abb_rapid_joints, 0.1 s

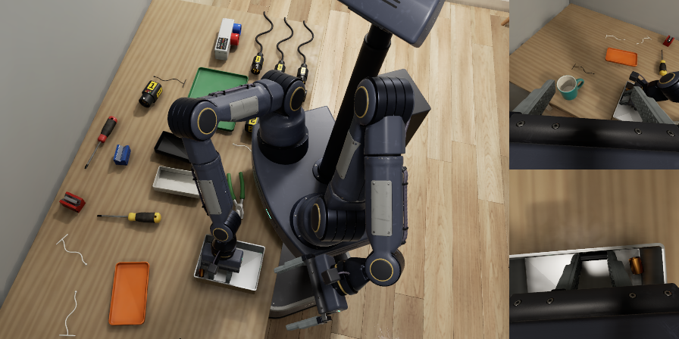R joints -32 72 14 103 70 -20 82, 366 177 20, 22 36 -91, 86 -52 0, 37. L joints 73 -37 -5 139 53 66 67, 254 344 357, 80 -11 -59, -14 -99 -1, 110. Torso joints 578. Base. Camera 415 501 1290, -18 -44 -88, -95 32 4
T_ROB_R: MoveAbsJ [-31.5,72.5,13.6,102.9,70.4,-19.6,82.1], vmax, fine, tool0;
T_ROB_R: g_MoveTo 36.9;
T_ROB_L: MoveAbsJ [72.7,-37.3,-4.8,138.8,52.6,66.2,67.5], vmax, fine, tool0;
T_ROB_L: g_MoveTo 110.0;
Set_torso [577.7];
Set_base [0.0,0.0,0.0];

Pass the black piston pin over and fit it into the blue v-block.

T_ROB_R: MoveAbsJ [-32.3,69.5,13.3,104.9,73.2,-19.0,80.4], vmax, fine, tool0;
T_ROB_R: g_MoveTo 27.3;
T_ROB_L: MoveAbsJ [71.0,-37.1,2.4,141.4,57.0,61.4,70.5], vmax, fine, tool0;
T_ROB_L: g_MoveTo 88.0;
Set_base [0.1,0.0,0.0];
